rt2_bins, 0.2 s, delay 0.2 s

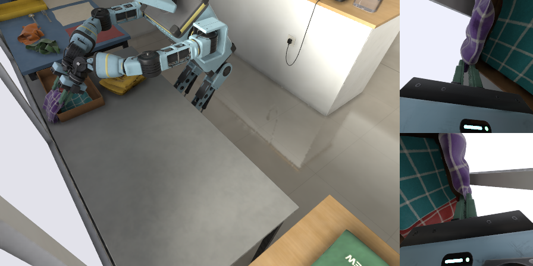R 796 -63 101, 74 0 -67, 67 2 74, 3. L 800 60 100, 74 1 -68, -68 -1 -74, 12. Base. Camera 843 1193 954, -39 -52 -76, -80 61 0

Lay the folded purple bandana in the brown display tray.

0 113 128 123 128 146 128 248 114 128 122 128 145 128 236 128 128 128
